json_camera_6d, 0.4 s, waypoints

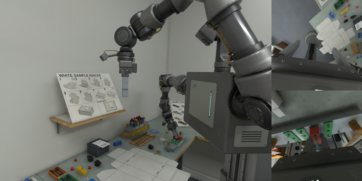R 355 396 1367, 38 91 -18, 58 -8 81, 25. L -44 5 636, -3 99 12, -8 -12 99, 110. Camera 605, 3 -99 -12
{"right": {"position": [0.355, 0.396, 1.367], "rotation": [-0.721, 0.416, 0.554, 0.577, -0.081, 0.812], "gripper": 0.025}, "left": {"position": [-0.044, 0.005, 0.636], "rotation": [-0.996, -0.020, -0.084, -0.081, -0.122, 0.989], "gripper": 0.110}}

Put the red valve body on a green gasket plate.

{"right": {"position": [0.355, 0.396, 1.367], "rotation": [-0.720, 0.413, 0.558, 0.580, -0.085, 0.810], "gripper": 0.040}, "left": {"position": [-0.044, 0.005, 0.635], "rotation": [-0.996, -0.020, -0.085, -0.082, -0.122, 0.989], "gripper": 0.110}}
